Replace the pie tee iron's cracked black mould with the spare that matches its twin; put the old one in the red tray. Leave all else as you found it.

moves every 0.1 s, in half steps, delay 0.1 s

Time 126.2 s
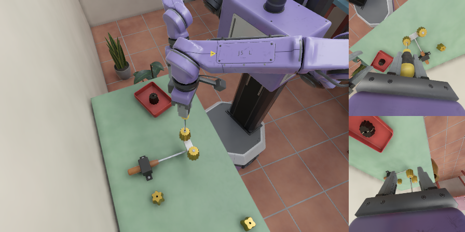C559 R506657381504591458600500508056e487590485 L508644343500600498455499411028e591580331

L502504496498626500500
L502504496498626500500
L500504496500628500500e496550460
L500504494500626500500
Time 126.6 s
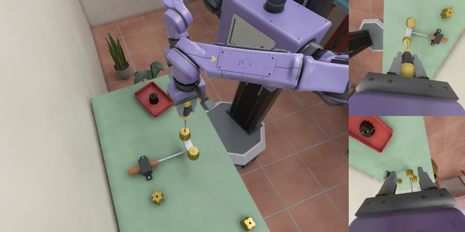C559 R506657381504591458600500508056e487590485 L509644343499600499405499470028e591587323

L500504494500626500500
L500504496500626502500e492550468
L500504496500628502500
L498504496500626500500
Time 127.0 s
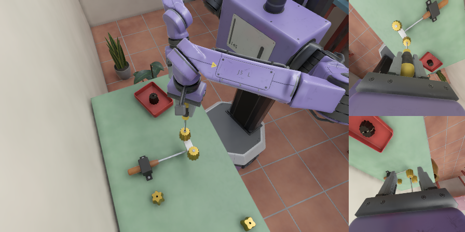C559 R506657381504591458600500508056e487590485 L509644342499600500412499547028e589595317

L498504496502626500500e487550479
L498504498500626500500
L498504498502628502500
L498504498502626502500e483552485
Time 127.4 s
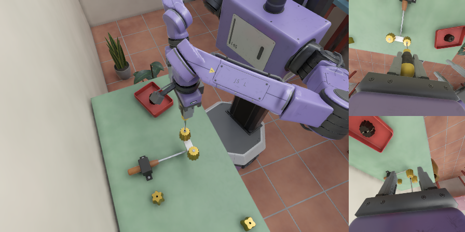C559 R505657381504591458600499508056e487590485 L509644342500600500473500596028e586604314

L498504498502626500500
L498504500502626500500
L498504500502620500500
L500504500502582502500e488538495
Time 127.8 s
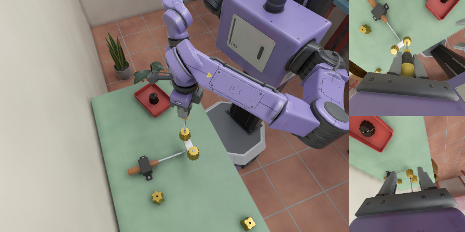C559 R505657381504591458600499508056e487590485 L508644342501600500550499587028e583611312

L500504500502540502500
hold
L500504500
hold
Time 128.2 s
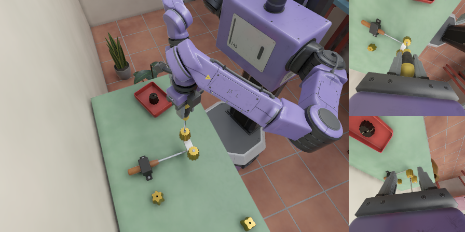C559 R506657381504591458600500508056e487590485 L508644342501600500577499564028e582616312

hold
L500496500
L500488500502494500500
L500486500502454500500
L502490500502410500500
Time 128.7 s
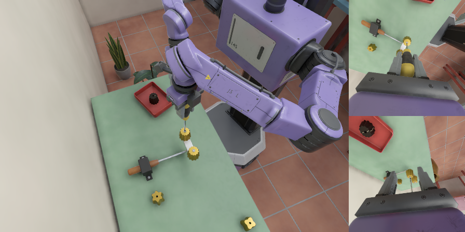C559 R506657381504591458600500508056e487590485 L508644342500600500577499564028e582615312

L502496500500378500500e520458505
L502498498500372500500
L502500498498370500500
L500498500498370500500e519456511
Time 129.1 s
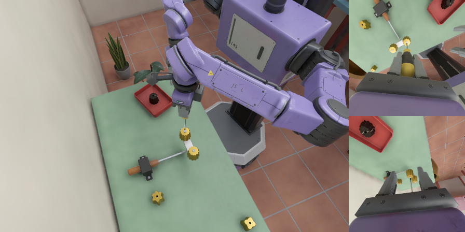C559 R506657381504591458600500508056e487590485 L509642342500600502521499598028e585608313

L502498502498370502500
L500498502500370502500
L502498500500368502500
L502498502500368500500e511454525
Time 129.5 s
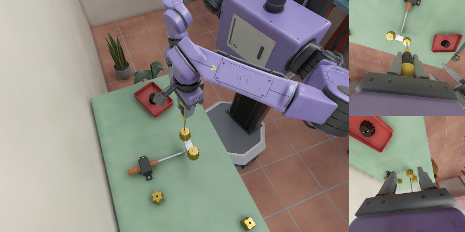C559 R505657381504591458600499508056e487590485 L509642342499600500442499581028e588599315

L502498502500370500500
L500498502500370500500
L498498502500370500500e508452536
L500498500500370500500
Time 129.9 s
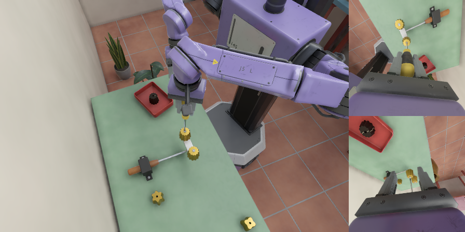C559 R506657381504591458600499508056e487590485 L509642342499600499402499521028e590590320

L500500502500370500500
L500498500500370500500e502456544
L500498502500368500500
L500498500500368500500
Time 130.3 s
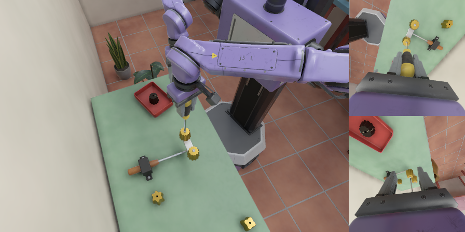C559 R506657381504591458600500508056e487590485 L509642342500600498425499434028e591582328

L500500500500370500500e497464554
L498498500498370500500
L498498500498370500500e493472556
L498498500498370500500
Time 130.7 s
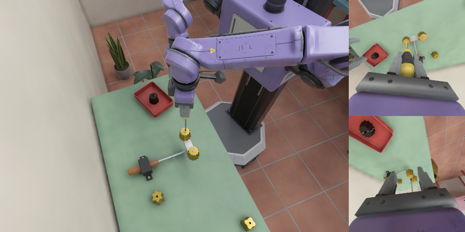C559 R506657381504591458600499508056e487590485 L509643342501600499499499400028e591575338

L500500500500370502500
L500500500500370502500
L500498500500370502500e491482559
L500498498500370500500
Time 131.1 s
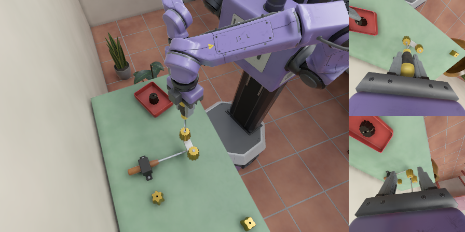C559 R505657381504591458600499508056e487590485 L508643342501600499574498433028e589570350

L500498498500370500500
L500500498500370500500
L500498500498370500500
L502498500498376500500e490498543
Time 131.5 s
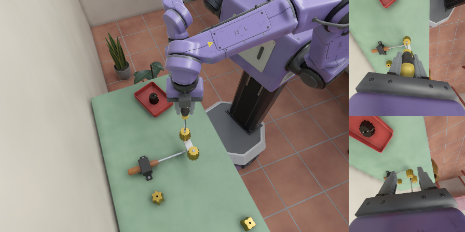C559 R505657381504591458600499508056e487590485 L508642342501600501600499510028e587568361

L502502500500404500500e497500516
L502506500500438502500
L502512498500472500500
L500512498500498500500
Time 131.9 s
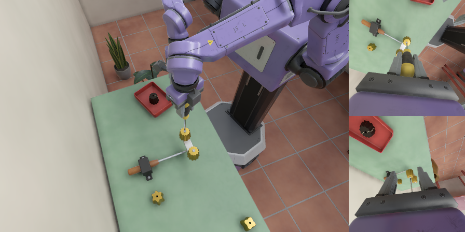C559 R505657381504591458600499508056e487590485 L508643342501600501574499568028e585568366

L500508500500542500500
L500504502500586500500
L500504502502616500500e513504441
L500504500502624498500
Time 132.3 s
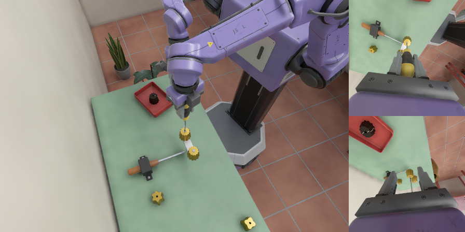C559 R506657382504591458600500508056e487590485 L508644342501600500585500552028e586568364

L500504500502626498500
L500504500502626498500e510514433
L502504502502626498500
L502504500502626498500
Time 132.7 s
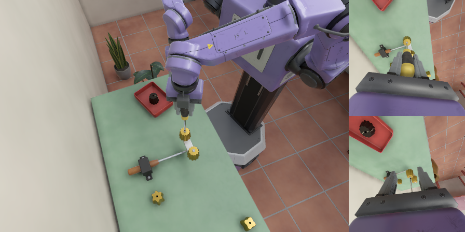C559 R506657381504591458600500508056e487590485 L508644342501600499597499477028e588569353

L502504500502626498500e508524435
L502504500500626498500
L502504500500626498500
L504504498500626498500e505534440
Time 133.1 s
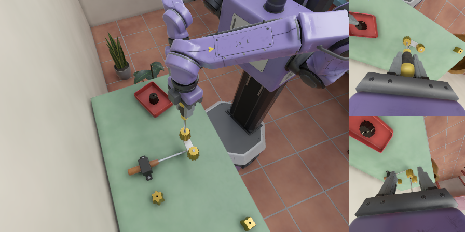C559 R506657381504591458600500508056e487590485 L508644343501600499552498415028e590573342

L504504498500626498500
L502504496500626498500
L502504496500628498500
L502504496500626498500
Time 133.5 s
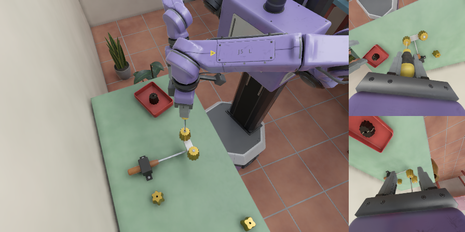C559 R506657381504591458600500508056e487590485 L508644343500600498476498403028e591579332

L502504496498626500500
L502504496498626500500
L502504496498626500500e496546458
L500504496500626500500
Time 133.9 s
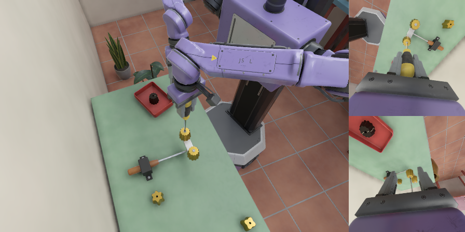C559 R506657381504591458600500508056e487590485 L509644343499600499419499441028e591585325

L500504496500626500500
L500504496500626500500e492550466
L500504496500626500500
L498504496500626500500
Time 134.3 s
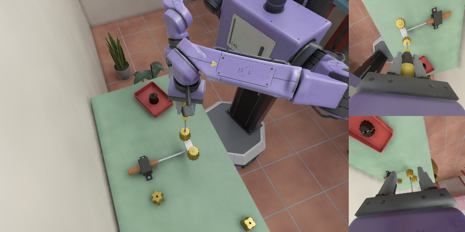C559 R506657381504591458600500508056e487590485 L509644342499600499403499526028e590593318

L498504496500626500500
L498504496500626502500e489552477
L498504498502626502500
L498504498502626502500
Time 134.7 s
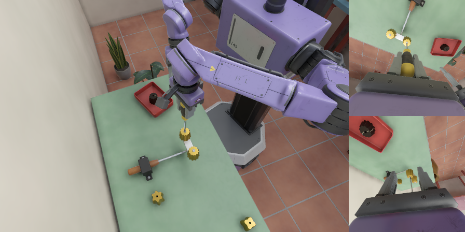C559 R506657381504591458600500508056e487590485 L509644342500600500451500587028e587601315

L498504498502626500500e487552485
L498504500502626502500
L498504500502626500500
L498504500502626500500
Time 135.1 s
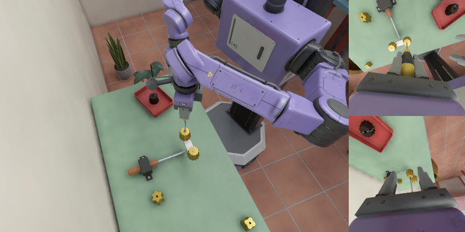C559 R505657381504591458600500508056e487590485 L508644342500600501527499596028e584610312

L500504502502628500500e478558495
L500504500502622500500
L500504500502586500500
L500504500502544500500
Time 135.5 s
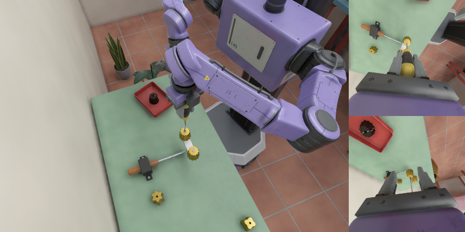C559 R505657381504591458600500508056e487590485 L508644342501600500582499558028e581618312

hold
hold
hold
L500504500502518500500
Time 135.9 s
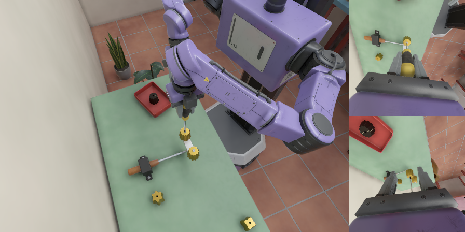C559 R506657381504591458600500508056e487590485 L508644342501600500593499536029e580620312

L500504500500528500500
L500504500500526500500
hold
L500504500502510500500
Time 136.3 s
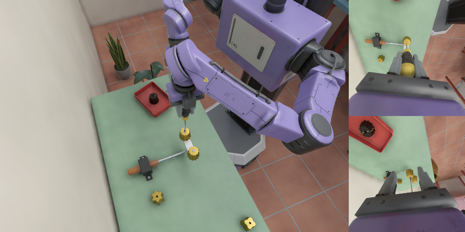C559 R506657381504591458600500508056e487590485 L508644342501600500596499527029e580620312

hold
hold
L500504500500496500500
L500502500500488500500
L500494500502486500500
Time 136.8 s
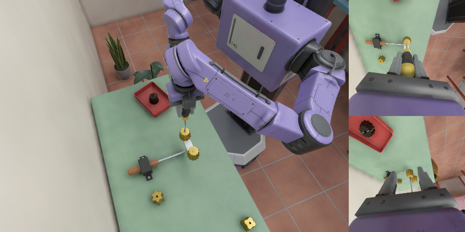C559 R506657381504591458600500508056e487590485 L508644342501600500597499526029e580620312

L500488500
L500482500
L500480500500492500500
L500484500498456500500
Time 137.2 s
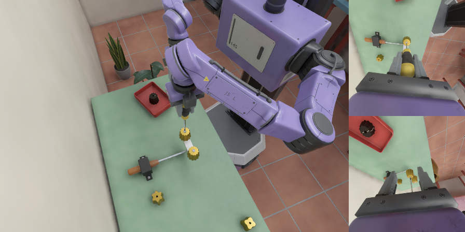C559 R505657381504591458600499508056e487590485 L508643342501600501595499532028e580619312

L500492500500414500500e512470501
L502496498500386500500e518464501
R500500500500504498500 L502496498500378500500
R500500500501530488500 L502496498500376502500
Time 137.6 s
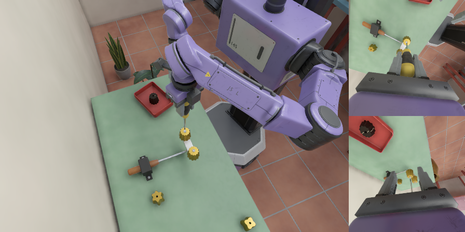C559 R505657381504591458600499508056e487590485 L508641342501600501572498569028e582613312

R500500502503558474500 L502496500498376502500e520456507
R502498502504578464500 L502496500500376500500
R502498500504584462500e524472497 L502494502500384500500
R500500500504584462500 L502480502502416502500
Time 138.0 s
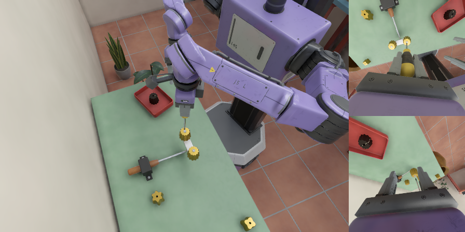C559 R506657381504591458597486478056e490587485 L509640342499600501501499600028e586605313

R498500500504580464500 L504468506502454504500
R500496496506558470500 L506466508504472508500
R500490492509532475500 L509476514509472510500
R499486484513516475500 L511486513511466511500
